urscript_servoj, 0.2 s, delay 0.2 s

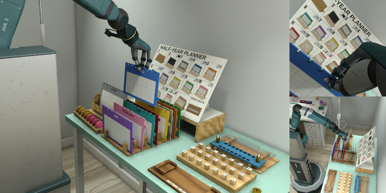R joints 91 12 108 19 0, 63 -563 316, 0 -7 -100, -2 -100 7, 0, tips 15 40 124, 21 51 125, 3 52 125. Torso joints 674. Base. Camera -800 164 603, 71 -62 -34, -64 -76 5
servoj([1.5862, 0.2162, 1.8804, 0.3286, 0.0026])
rq_move(255)
set_thumb([0.015, 0.040, 0.124])
set_index([0.021, 0.051, 0.125])
set_middle([0.003, 0.052, 0.125])
set_torso([0.674])
set_base([0.000, 0.000, 0.0000])

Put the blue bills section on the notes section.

servoj([1.5826, 0.2155, 1.8811, 0.3281, 0.0039])
set_thumb([0.021, 0.076, 0.105])
set_index([0.018, 0.026, 0.112])
set_middle([0.005, 0.040, 0.119])
set_base([0.079, 0.000, -0.0001])
